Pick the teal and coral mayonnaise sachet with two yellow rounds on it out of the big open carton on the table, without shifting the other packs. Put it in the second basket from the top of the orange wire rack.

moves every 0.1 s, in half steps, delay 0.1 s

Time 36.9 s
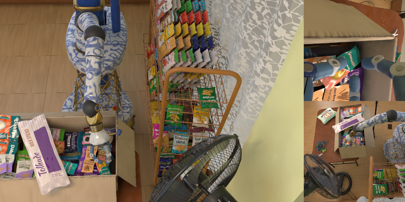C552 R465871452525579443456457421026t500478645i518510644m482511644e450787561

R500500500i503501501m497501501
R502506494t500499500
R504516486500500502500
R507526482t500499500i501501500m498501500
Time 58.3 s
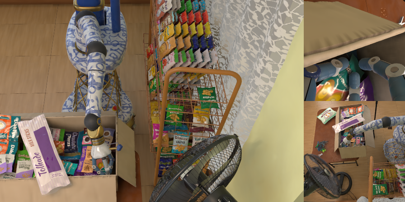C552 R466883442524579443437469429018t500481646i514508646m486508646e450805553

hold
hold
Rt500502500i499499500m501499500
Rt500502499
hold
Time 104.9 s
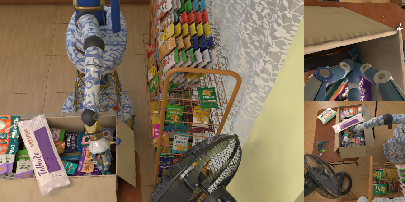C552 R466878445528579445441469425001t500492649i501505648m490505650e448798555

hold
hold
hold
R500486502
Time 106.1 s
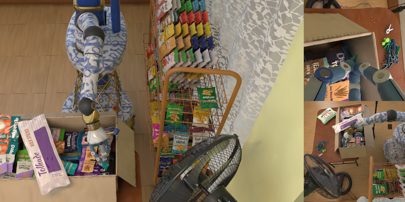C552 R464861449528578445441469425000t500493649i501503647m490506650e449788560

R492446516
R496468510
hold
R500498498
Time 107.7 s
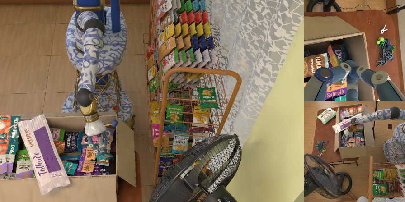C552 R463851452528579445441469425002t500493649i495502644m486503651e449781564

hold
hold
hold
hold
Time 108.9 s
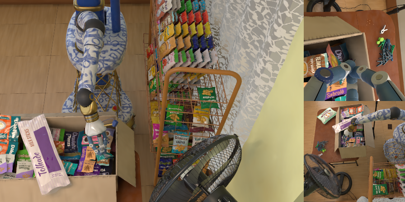C552 R463851452528579445441469425002t500493649i495502644m486503651e449781564

hold
hold
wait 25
R497486526496496496500
R494474554492494494500
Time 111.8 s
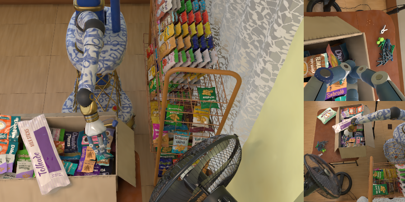C552 R463851453530578445442469425002t500493649i495502644m486503651e448779566

R494460580490490494500
R497458592488488492500
R499458596488484492500
R505464596490480492500e458440573
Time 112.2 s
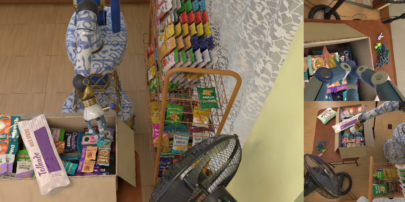C552 R463843469537571441445465424002t500493649i495502644m486503651e442765577

R515474595492476492500e468454565
R525482593492474490500
R533492593494470490500
R541500591494466492500
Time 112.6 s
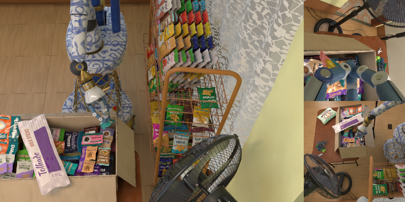C552 R467838489551564443456462418002t500493649i495502644m486503651e434754591

R547508591494462492500
R549512590496462490500
R549518588496462490500
R547522585496462490500
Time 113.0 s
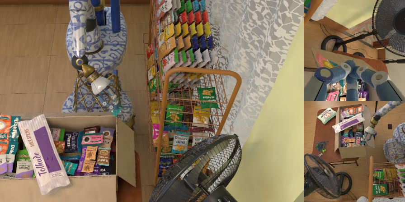C552 R477840508567559455476460411002t500493649i495502644m486503651e431751598

R545528585496460490500
R544534581498462488500
R546540581498462488500
R544544581498462488500
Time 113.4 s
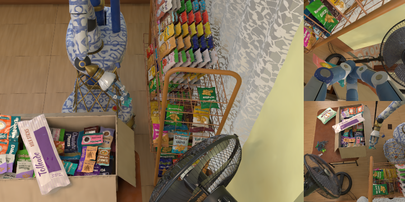C552 R487846527581552474497458409002t500493649i495502644m486503651e431751596

R542546577498462486500
R544550575498462486500
R544558569500466486500
R546564565500468486500
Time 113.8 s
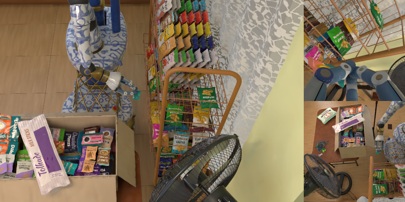C552 R497856544590544495518455412002t500493648i494502643m485503651e432757587

R546570557500470484500
R544572553502474484500e526576423
R537562543502480488500
R527546531500486492500
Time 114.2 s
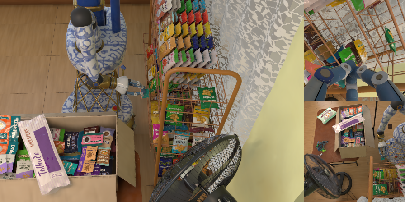C552 R506871556593534514529454416002t500493648i494502643m485503651e436771570

R514524516500492496500
hold
hold
R498500500500500500500
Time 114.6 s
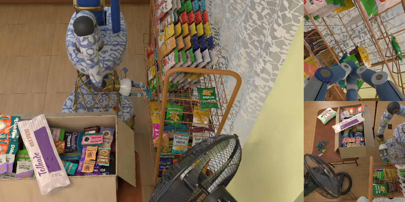C552 R509875559593531519532453418002t500493648i494502643m485503651e438778565

hold
hold
R500498500
hold
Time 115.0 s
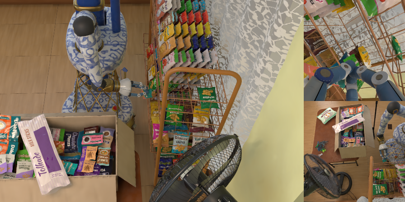C552 R509875559593531519532453418002t500493648i494502643m485503651e438778564

hold
hold
hold
hold
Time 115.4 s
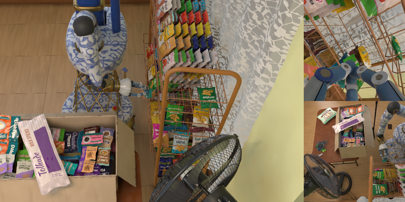C552 R509875559593531519532453418002t500493648i494502643m485503651e438778565

hold
hold
hold
hold
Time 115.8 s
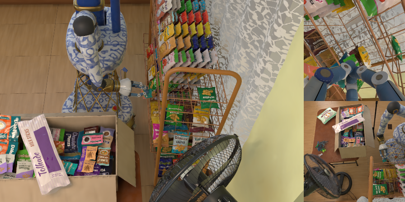C552 R509875559593531519532453418002t500493648i494502643m485503651e438778565

hold
hold
hold
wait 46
R516502514500500490500
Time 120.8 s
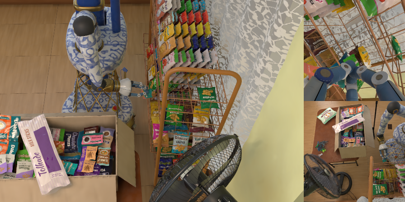C552 R509875559593531519532453418002t500493648i494502643m485503651e438778565

R533504527501502478500
R545506535503502472500
R547508539501502470500
R547510537501502468500
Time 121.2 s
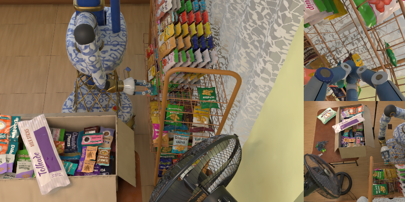C552 R516876565597516518524449417002t500493648i494502643m485503651e439785560

R545514533501500468500
R545516531499500468500
R547518531499500470500
R547522529498498484500
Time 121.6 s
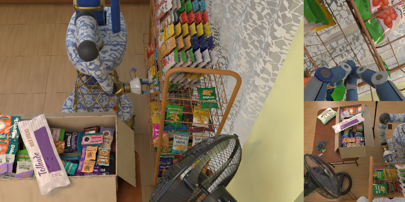C552 R526878572598493518511445417002t500493648i494502643m485503651e442803552

R545524525500496498500
R543526523500494512500
R541526519497494520500
R538522515495496524500
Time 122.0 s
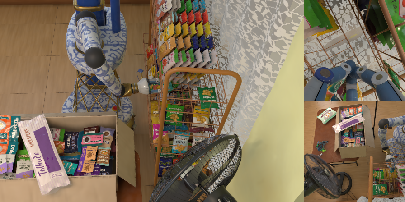C552 R537884577597495522516444418004t500493649i492504643m485502651e451811552

R532516513491498524500
R528512511489500524500
R524512509487500524500
R524512509487500522500i500494499
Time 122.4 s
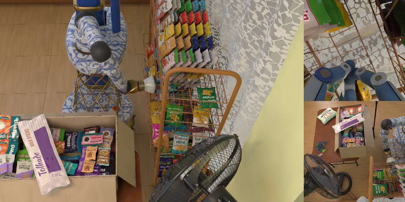C552 R543888580597511522524443422005t500493649i492501642m484499651e455806555

R526512509487500522500
R526512509487500522500
R522510507489500524500
R514510500493502522500
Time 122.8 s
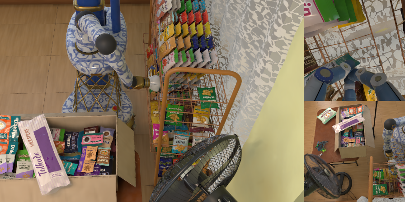C552 R548891582594528521534440427006t500493649i491502641m484499650e461799560

R508512496495506522500i502494500
R504514492497508520500
R502514490499508520500
R500512488499508520500
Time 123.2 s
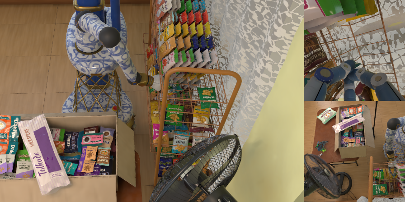C552 R550894580589542516539444427006t500493649i491502642m484498650e466793564

R500512490499508520500
R498514490501510518500
R498514490501510518500
R498512490502510516500
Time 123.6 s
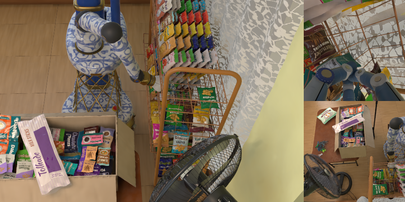C552 R550898578583555510542451424004t500498646i489502641m483496650e469788569

R500508490502508512500
R498508490502510510500
R498508492504510510500
R496508492504510512500
